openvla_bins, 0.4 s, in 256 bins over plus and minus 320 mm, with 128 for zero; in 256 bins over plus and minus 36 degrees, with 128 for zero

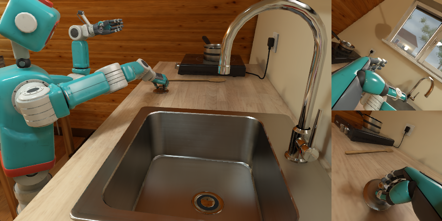R -21 -104 1089, 3 55 83, 96 -25 13, 17, tips 10 17 82, 14 43 83, 3 44 83, -8 39 81, -18 39 72. L -198 -319 932, 60 19 -78, -77 38 -51, 63, tips 10 8 81, 14 -69 82, 3 -70 83, -8 -70 80, -19 -69 68. Camera 524, -1 -92 -39

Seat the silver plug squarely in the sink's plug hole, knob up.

128 126 127 128 128 128 0 128 133 127 128 126 127 128 126 128 128 128 128 128 128 128 128 128 128 128 128 128 255 128 128 128 128 128 128 128 128 128 128 128 128 128 128 128
